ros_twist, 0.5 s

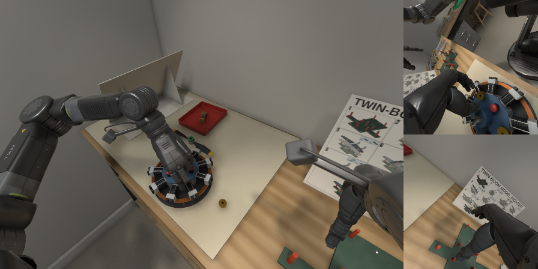R 528 -231 1074, 0 0 -100, 100 0 0, 96, tips 15 -12 123, 21 106 124, 4 106 125, -13 107 122, -28 104 102. L 445 118 968, 23 3 -97, 29 95 10, 33, tips 16 -23 125, 24 -71 126, 7 -71 125, -10 -40 65, -22 -39 59. Base. Camera 282 -162 1398, 51 53 -68, 67 -74 -8

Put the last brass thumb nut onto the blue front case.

right_twist: {linear: {x: 0.000, y: 0.000, z: 0.000}, angular: {x: 0.00, y: 0.00, z: 0.00}}
right_gripper: {position: 0.096}
right_thumb: {thumb_x: 0.000, thumb_y: 0.000, thumb_z: 0.000}
right_index: {index_x: 0.000, index_y: 0.000, index_z: 0.000}
right_middle: {middle_x: 0.000, middle_y: 0.000, middle_z: 0.000}
right_ring: {ring_x: 0.000, ring_y: 0.000, ring_z: 0.000}
right_little: {little_x: 0.000, little_y: 0.000, little_z: 0.000}
left_twist: {linear: {x: 0.041, y: -0.108, z: -0.008}, angular: {x: -0.09, y: -0.03, z: 0.91}}
left_gripper: {position: 0.033}
left_thumb: {thumb_x: 0.000, thumb_y: 0.000, thumb_z: 0.000}
left_index: {index_x: 0.000, index_y: 0.000, index_z: 0.000}
left_middle: {middle_x: 0.000, middle_y: 0.000, middle_z: 0.000}
left_ring: {ring_x: 0.000, ring_y: 0.000, ring_z: 0.000}
left_little: {little_x: 0.000, little_y: 0.000, little_z: 0.000}
cmd_vel: {linear: {x: 0.000, y: 0.000}, angular: {z: 0.000}}
